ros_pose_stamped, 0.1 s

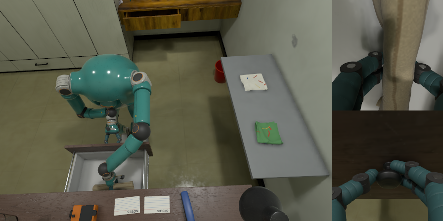R 382 7 664, 92 6 -38, 7 -100 -1, 20, tips 0 -21 144, 12 12 146, -12 22 146. L 618 36 603, 17 -2 -98, 98 2 17, 13, tips 0 32 145, 12 2 146, -12 1 146. Base. Camera 845 416 1840, -53 -3 -85, 1 100 -5
right_pose: {position: {x: 0.3823, y: 0.0069, z: 0.6639}, orientation: {x: -0.829, y: -0.024, z: -0.558, w: 0.022}}
right_gripper: {position: 0.0204}
right_thumb: {thumb_x: 0.0000, thumb_y: -0.0208, thumb_z: 0.1441}
right_index: {index_x: 0.0115, index_y: 0.0116, index_z: 0.1456}
right_middle: {middle_x: -0.0115, middle_y: 0.0218, middle_z: 0.1460}
left_pose: {position: {x: 0.6183, y: 0.0357, z: 0.6033}, orientation: {x: 0.696, y: 0.712, z: 0.053, w: 0.070}}
left_gripper: {position: 0.0132}
left_thumb: {thumb_x: 0.0000, thumb_y: 0.0316, thumb_z: 0.1448}
left_index: {index_x: 0.0115, index_y: 0.0021, index_z: 0.1456}
left_middle: {middle_x: -0.0115, middle_y: 0.0006, middle_z: 0.1458}
base: {forward: 0.0000, left: 0.0000, turn_left: 0.000}

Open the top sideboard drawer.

right_pose: {position: {x: 0.3779, y: 0.0074, z: 0.6640}, orientation: {x: -0.829, y: -0.025, z: -0.558, w: 0.022}}
right_gripper: {position: 0.0055}
right_thumb: {thumb_x: 0.0000, thumb_y: 0.0046, thumb_z: 0.1316}
right_index: {index_x: 0.0115, index_y: -0.0063, index_z: 0.1362}
right_middle: {middle_x: -0.0115, middle_y: -0.0012, middle_z: 0.1364}
left_pose: {position: {x: 0.6144, y: 0.0366, z: 0.6012}, orientation: {x: 0.697, y: 0.713, z: 0.048, w: 0.064}}
left_gripper: {position: 0.0005}
left_thumb: {thumb_x: 0.0000, thumb_y: 0.0234, thumb_z: 0.1432}
left_index: {index_x: 0.0115, index_y: 0.0077, index_z: 0.1428}
left_middle: {middle_x: -0.0115, middle_y: 0.0073, middle_z: 0.1429}
